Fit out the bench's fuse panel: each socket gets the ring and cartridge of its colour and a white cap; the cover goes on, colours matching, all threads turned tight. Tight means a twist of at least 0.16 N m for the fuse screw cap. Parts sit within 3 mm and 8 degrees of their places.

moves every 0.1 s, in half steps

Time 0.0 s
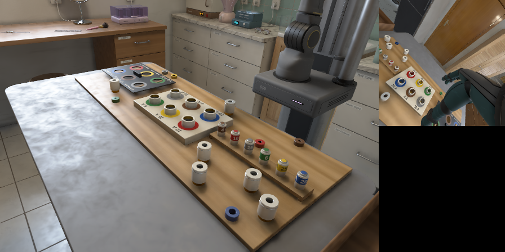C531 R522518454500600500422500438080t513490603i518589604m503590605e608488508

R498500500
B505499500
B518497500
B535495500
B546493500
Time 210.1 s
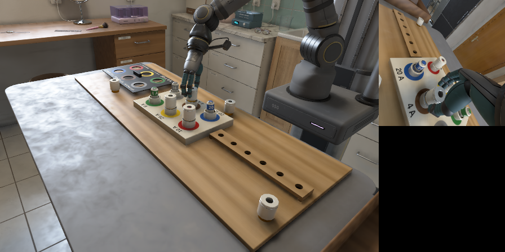C531 R505582435500600501456501410045t512510604i520568605m506569605e579495460

R502500502498356500500
R502500502498356500500
R502500502498362498500t500505500i500496500m500495500
R500500502500378498500t500506500i500495500
R500500502500402498500i500495500m500495500
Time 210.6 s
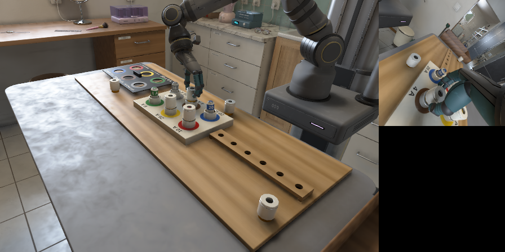C531 R505582435500600500554500416039t512513604i520565605m506565605e562508459

R500500500500438500500t500504500i500495500m500495500
R500500500500468500500t500504500i500495500m500495500
Rt500504500i500495500m500495500
Rt500504500i500499500m500495500
Rt500501500i500498500m500499500
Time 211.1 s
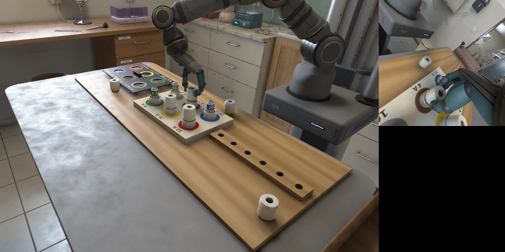C531 R505582435500600500575500434029t513518605i520560606m506559606e558513458

Rt501508498i500495498m500496498
R500500502500510500500t501513497i499492498m499494497
R500500500500538500500t501513497
R500498500500572500500t501514497i499492499m500493498
R500498500500610500500m500493498
R500498500500634500500i499492498e577426510
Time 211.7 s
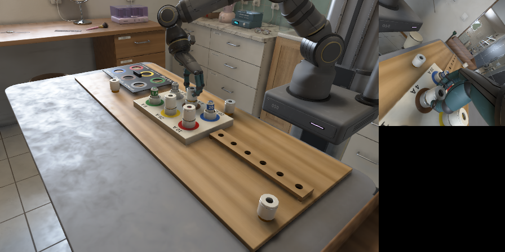C531 R505582435500600500553500415027t512519604i520559605m505558605e562508459

R500498500500648500500t502515496
R500498500500654500500t502516496i499492498
R500500500498656500500t502518495i499491498m500492497
R500500502498656500500t503520495
R500500502500652500500
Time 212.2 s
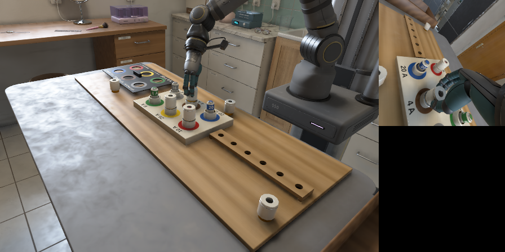C531 R505582435500600500457500410026t512518604i521558605m506557605e580494460

R502500502500642500500
R502500500500622500500e565482478
R502500500500602502500
R500500498500588502500t503517495i498489497m499490497
R498502498500584502500
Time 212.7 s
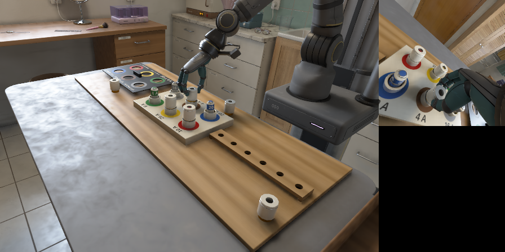C531 R506582435501600500405501469026t512521604i521559606m505559605e593490456

R498502498502590500500
R498500498502600500500
R498498498504614501500
R498498498506630503500
R498498498506642503500
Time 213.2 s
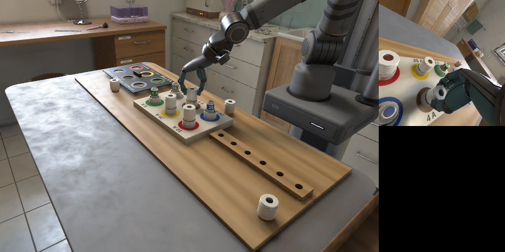C531 R506582435502600498407502536026t513520604i521559605m505558605e600499430

R498498498506652501500
R498500498504654501500
R498500498504656501500
R500500498504650499500
R500502498502634498500
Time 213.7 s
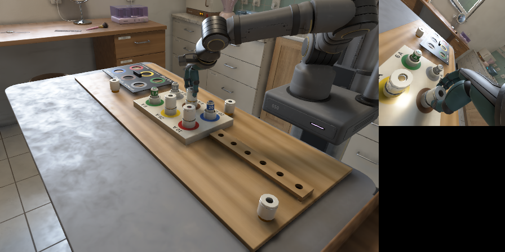C531 R505582435499600499480501598026t511519604i521558605m505558605e591523410

R500500498502606498500t503510498i499495499m500495499
R500500498502570498500t500501500i500499500m500499500
R500500500500538498500t500499500i500501500m500501500
R500500500500516498500t500498500i500501500m500501500
R500500500500492498500t501498500i500502500m500502500
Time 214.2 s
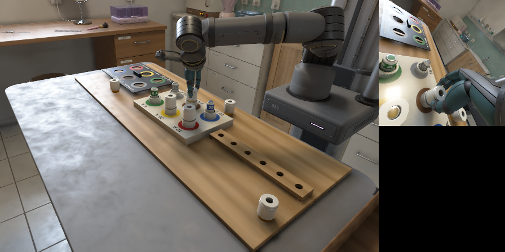C531 R506582435499600500529500596030t511517604i521560605m505560605e579530412

R500500500500462498500t501497500i500502500m500502500
R500500500500428500500t501493500i499508500m500508500
R500498500500398500500
R500498500500376500500
R500498500500364500500i500502500
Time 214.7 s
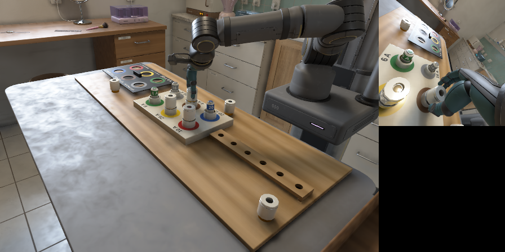C531 R505582435500600499484501599044t512511604i520568605m505568606e590523410

R500500500502358500500m501501500
R500500502502358502500
R500502500502356502500
R500502502500358500500
R500502500500366500500
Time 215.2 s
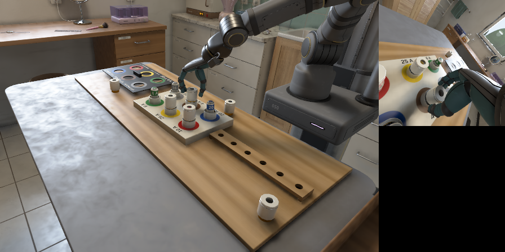C531 R506583435501600500411501546045t512510604i520568605m506568606e600502426

R500500500500382502500
R498496498498400504500e463448650
R496492498498412504500
R496490499499418504500
R496490501499418504500
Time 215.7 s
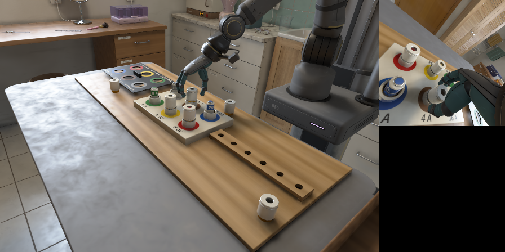C531 R506584435502600500402502479045t512510604i520568605m506568606e593491453

R496490501499416504500
R496492498498406502500e463508521
R496496498498390502500
R496498498498374502500
R496498499498362502500
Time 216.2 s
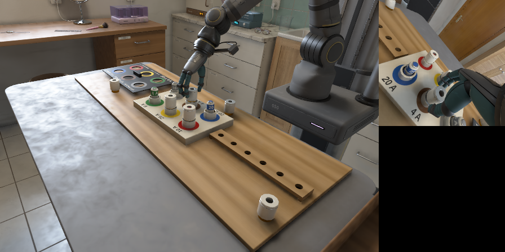C531 R506582435501600501434501425045t512510604i520568605m506568606e586492459

R498498500498358502500
R500500502498356500500
R502500502498356500500
R502502502498356498500
R502500502500364498500t501506500i500495500m500495500
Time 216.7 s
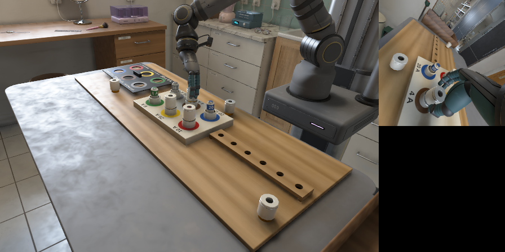C531 R505582435499600500523500403045t512510604i520568605m506568606e568503458

R500500502500378498500
R500500502500406500500i500495500m500494500
R500500500500440500500t500504500i500494500m500494500
Rt500504500i500494500m500494500
Ri500494500m500494500
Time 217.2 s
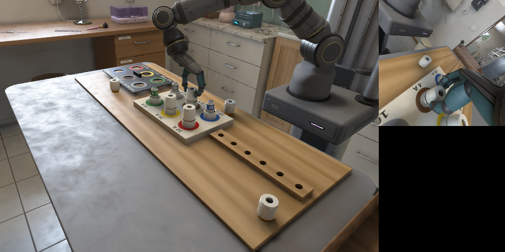C531 R505582435500600500574500433031t513517604i520561606m506560606e558513456

Rt500504500i500499500m500497500
Rt500505499i499496499m500497498
Rt501512497i499493498m499494497
R500500502500514500500t501518495i499489497m499491496
R500498502500542500500
R500498500500576500500t501518495m500490497e535458509
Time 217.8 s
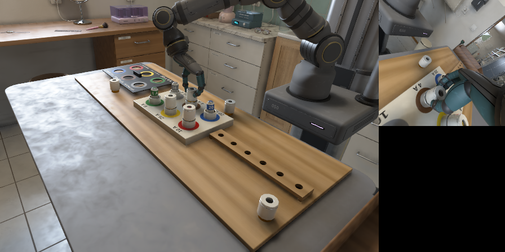C531 R506583435500600500571500430026t512519604i521558605m505558605e559512457

R500498500500610500500
R500498500500632500500
R500498500498646500500
R500498500498652500500
R500498500498652500500
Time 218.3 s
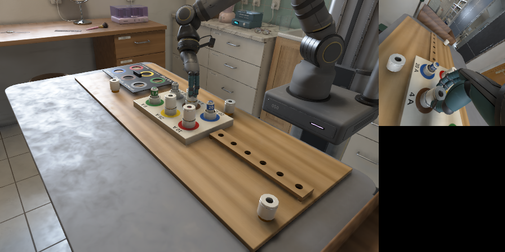C531 R505583435500600500497500400026t512519604i521558605m505557605e572499459

R500498502500652500500t503519495m500491497
R500500502500650498500
R502500502500642500500
R502500502500622500500e563480482
R502500500500600502500
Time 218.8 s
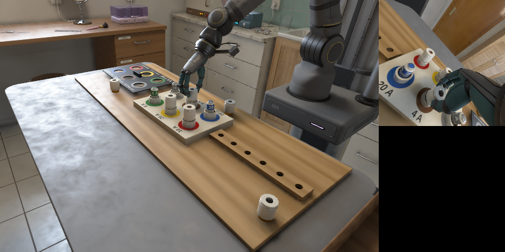C531 R506583435501600501416501446026t512520604i521558605m506558605e590491458

R500500498500586502500t504517495i497489497
R500500498500582502500
R500502498500586500500e535518400
R500500498502592500500
R498498498504594501500
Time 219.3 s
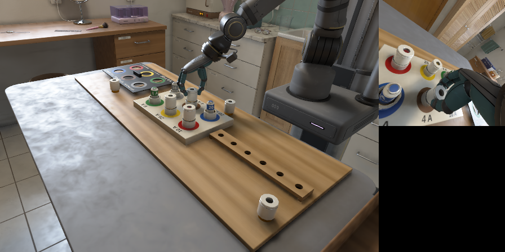C531 R506583435501600498400501495026t513520604i520559605m506559605e596492445

R498496498506592503500
R498496498504588502500
R498498498504586502500e516578389
R498498498502584500500
R500500498502584500500
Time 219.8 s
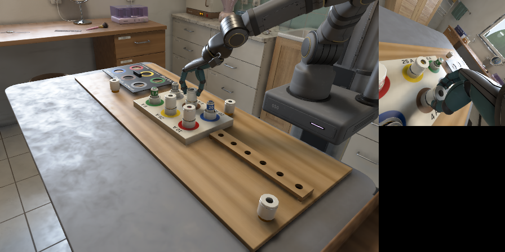C531 R505583435500600499418500557026t511519604i520558605m506558605e601505421

R500500498502586498500
R500500500502586498500t507518496
R500500500502580498500
R502500500500564500500t510518496m498489496
R502500500500548500500
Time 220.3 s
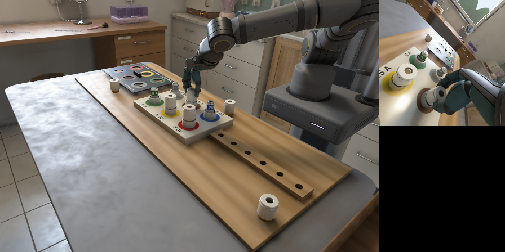C531 R505583435500600500458500591026t507519604i520557605m506559606e595518412

R502500498500536500500t513518495i498491498
R500500500500492500500
hold
hold
Rt513518495i498489497
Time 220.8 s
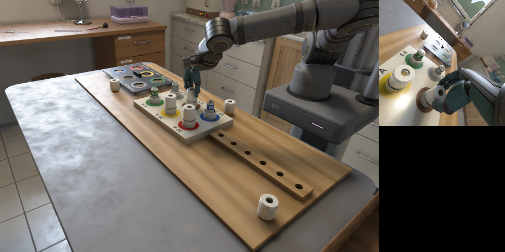C531 R506583435500600500461500592025t509520604i520558605m504558605e595519411

hold
R498500500500500500500
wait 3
R496500499t510514497i498491498m500493498
Rt503505499i499497499m500498499
R496498499t500499500i500501500m500501500
Rt500499500i500502500m500501500
R496498499t501498500i500502500m500502500
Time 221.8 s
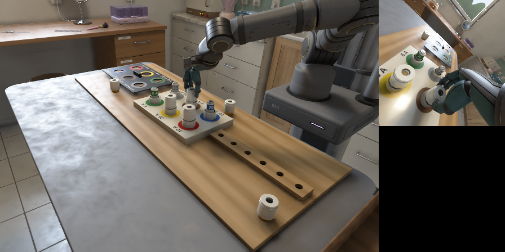C531 R506583435500600500461500592029t508518604i521560605m504559606e595519411

Rt501498500i500502500m500502500
Rt502495500i500505500m500506500
Rt503494500i500506500m501507499
Rt503496501i499505500m501505500
hold
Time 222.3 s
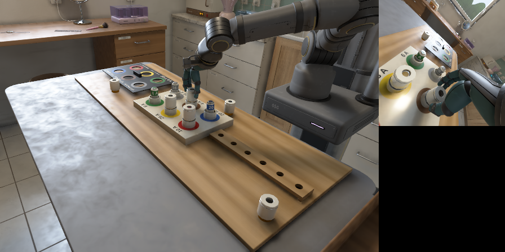C531 R505583435500600500461500592041t511512604i521566605m505566605e595519411

R500496500t501498500i499502500m500502500
R500478500
R503458494500496500500i500501500m500501500
R513444459500482500500
R528444419500466500500
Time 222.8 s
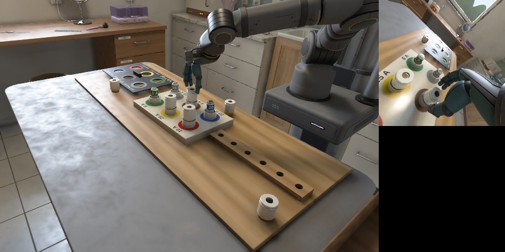C531 R506577432500600500457500590045t512510604i520568605m505568605e596517412

R542458376500452500500
R551474353500446500500
R557488340500442498500
R559496336500442498500
R559498334500440498500
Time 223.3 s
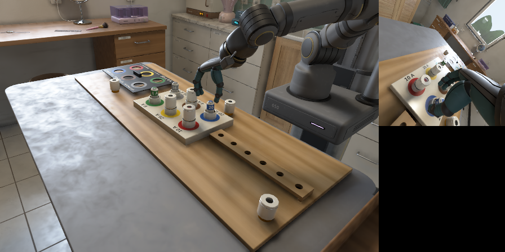C531 R516573404500600501428500569045t512510604i520568605m505568605e609513413

R559498334498440500500
R560498332498440500500
R558498334498442500500e521516491
R558500334498442500500e512522485
R558500334500442500500
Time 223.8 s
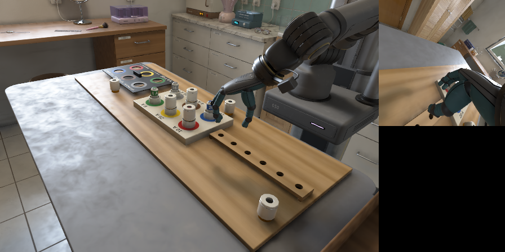C531 R527572372500600500407500536045t512510604i520568605m505568605e615515412

R559500334500440500500
R559502336498440500500
R557512340498442498500
R551526351498446498500
R539540386498456500500
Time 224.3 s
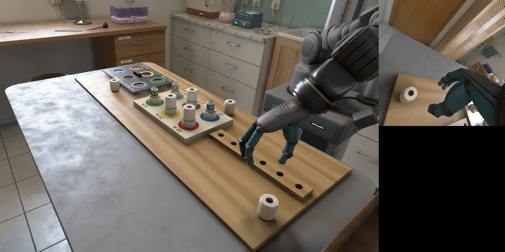C531 R538574341500600501400500499045t512510604i520568605m505568605e611522408

R524550426498466500500
R511540465
hold
hold
hold
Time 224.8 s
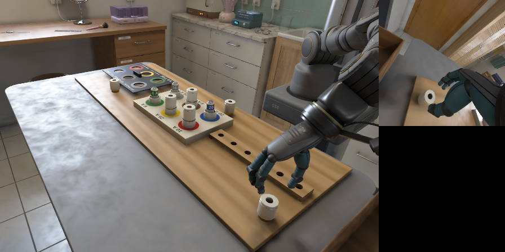C531 R541580334500600500401500487045t512510604i520568605m505568605e610526405

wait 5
R498498502
hold
hold
R496508501t501503500i500499500m500499500
R494520501t501510499i500496499m500496499
R492534501t501504500i500498500m500498500
R492542501t500499500i501500500
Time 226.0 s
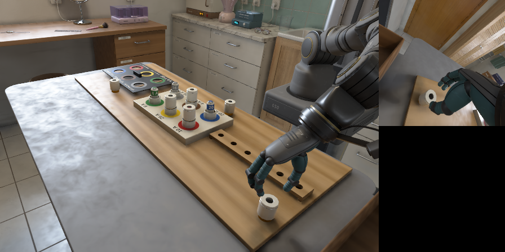C531 R540583334500600500401500487036t513516604i520565605m505566605e609527405

R494546499i500501501
R496542499t500501500i500497500m500497500
R498534502t500504501i500495500m500495500
R498522502i500494500m500495500
R500512502t500504500i500495500m500495500
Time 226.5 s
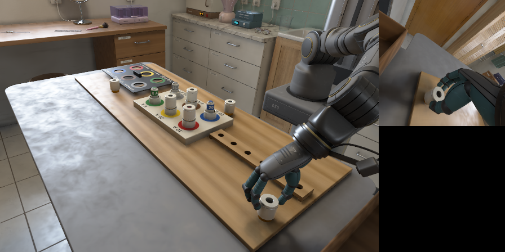C531 R539590334500600500401500487033t513516605i520562605m505562605e609530404

Rt500505500i500495500m500495500
Rt500501500i500494500m500495500
Rt500504499i500497499m500499499
Rt501511497i499495498m500496498
Rt501519495i499493498m500494497
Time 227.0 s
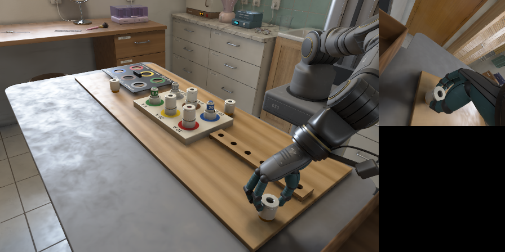C531 R539591334500600500401500488028t513518604i520558605m505559605e609531404

R498500502t502520495i499491498m500492498
Rm500492497
R498496502500498500500i498490497m500491497
R495480505500492500500
R492462515500484500500
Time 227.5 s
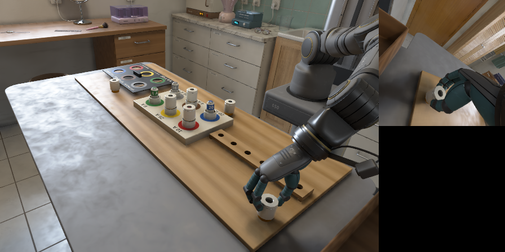C531 R539591334500600500401500487026t513519604i520558605m505558605e609530404

R478440546498468500500
R465430582500452500500e506386563
R451434617500438500500e484362593
R444446640500430500500e455358617
R440460652500426498500e424370637
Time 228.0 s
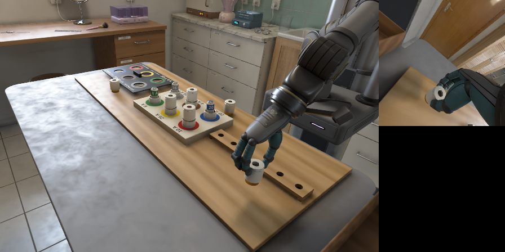C531 R533579349500600500409500458026t513519604i520558605m505558605e608510416

R440466658500422500500e408392652
R440466658500422500500
R438462657500422502500
R438460655499422504500
R436462655499422504500
